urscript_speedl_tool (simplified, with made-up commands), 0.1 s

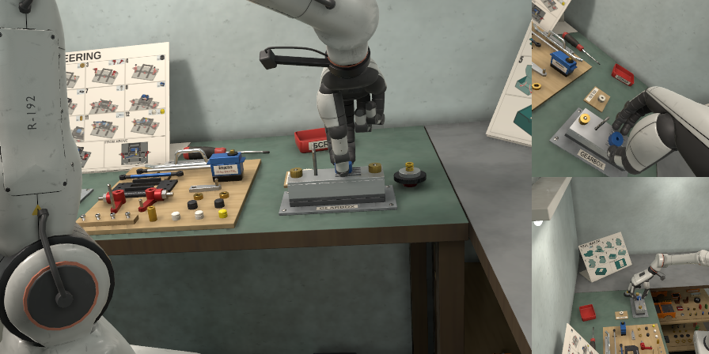R 96 320 936, 1 100 2, 13 -2 99, 32, tips 21 40 176, 34 92 178, 9 93 178, -14 58 87, -31 58 77. Base. Camera 400, -4 34 94, 99 11 0

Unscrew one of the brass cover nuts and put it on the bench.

speedl(in_tool([-0.006, -0.006, -0.090, 0.00, 0.00, 0.09]), a=5)
rq_move(195)
set_thumb([0.000, 0.000, 0.000])
set_index([0.000, 0.000, 0.000])
set_middle([0.000, 0.000, 0.000])
set_ring([0.000, 0.005, 0.019])
set_little([0.000, 0.000, 0.000])
set_base([0.000, 0.000, 0.00])
